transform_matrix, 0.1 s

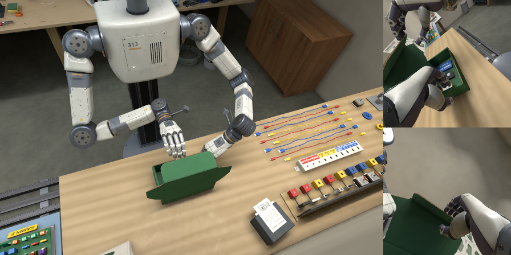R 482 21 240, 85 -2 -52, 52 0 85, 34, tips 15 23 124, 21 73 125, 4 72 124, -13 71 121, -28 73 110. L 462 169 108, -2 -3 -100, -7 100 -3, 28, tips 15 -27 124, 21 -67 125, 4 -72 128, -13 -68 122, -27 -69 110. Base. Camera 874 -139 1002, -52 26 -81, 35 93 7
right matrix: 0.013 0.522 0.853 0.482 1.000 0.001 -0.016 0.021 -0.009 0.853 -0.522 0.240; gripper: 0.034; thumb: 0.015 0.023 0.124; index: 0.021 0.073 0.125; middle: 0.004 0.072 0.124; ring: -0.013 0.071 0.121; little: -0.028 0.073 0.110
left matrix: -0.997 -0.071 -0.022 0.462 -0.070 0.997 -0.032 0.169 0.024 -0.030 -0.999 0.108; gripper: 0.028; thumb: 0.015 -0.027 0.124; index: 0.021 -0.067 0.125; middle: 0.004 -0.072 0.128; ring: -0.013 -0.068 0.122; little: -0.027 -0.069 0.110
base: 0.000 0.000 0.000

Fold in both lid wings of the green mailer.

right matrix: 0.052 0.644 0.764 0.473 0.997 -0.077 -0.003 -0.005 0.057 0.762 -0.646 0.249; gripper: 0.030; thumb: 0.015 0.026 0.124; index: 0.021 0.069 0.125; middle: 0.004 0.074 0.125; ring: -0.013 0.068 0.121; little: -0.028 0.070 0.110
left matrix: -0.970 -0.237 -0.057 0.458 -0.230 0.967 -0.107 0.182 0.080 -0.090 -0.993 0.123; gripper: 0.026; thumb: 0.015 -0.026 0.124; middle: 0.004 -0.068 0.126; little: -0.027 -0.070 0.110
